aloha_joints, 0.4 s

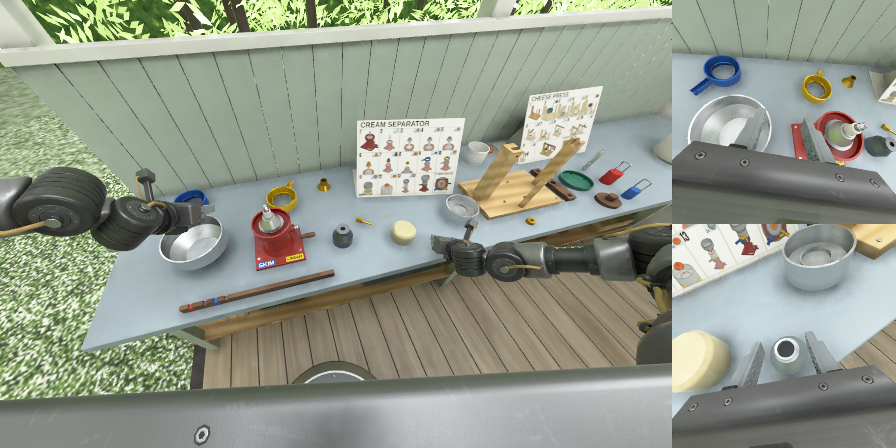R joints 67 56 -120 106 8 -57 -71, 558 -401 799, 74 -17 -64, -23 -97 0, 58. L joints 101 63 -114 132 -46 -49 -40, 545 341 1009, 77 -3 -64, -4 -100 0, 50. Torso joints 760. Base. Camera 126 -3 1449, 62 -3 -78, -4 -100 0
[1.756, 1.098, -1.988, 2.301, -0.806, -0.857, -0.699, 0.46, 1.169, 0.983, -2.088, 1.845, 0.141, -0.999, -1.241, 0.53, 0.760, 0.000, 0.000, 0.000]

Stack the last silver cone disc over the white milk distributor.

[1.756, 1.098, -1.988, 2.301, -0.806, -0.857, -0.699, 0.46, 1.165, 0.981, -2.097, 1.844, 0.174, -1.001, -1.261, 0.16, 0.760, 0.000, 0.000, 0.000]
